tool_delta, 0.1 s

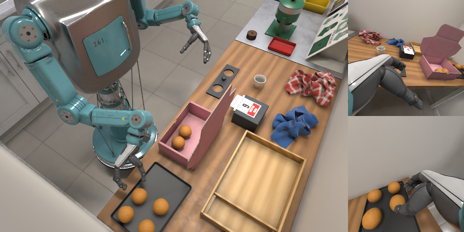R -150 828 289, 35 65 -68, -93 15 -33, 56, tips 15 12 124, 21 83 125, 4 82 125. L 84 764 865, -40 57 -72, -91 -13 40, 96, tips 15 12 123, 21 -106 124, 4 -106 125. Base. Camera 909, -1 82 57, 100 1 0

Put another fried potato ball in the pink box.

R498501508500500500506t500495500i500504500m500504500 B500500500
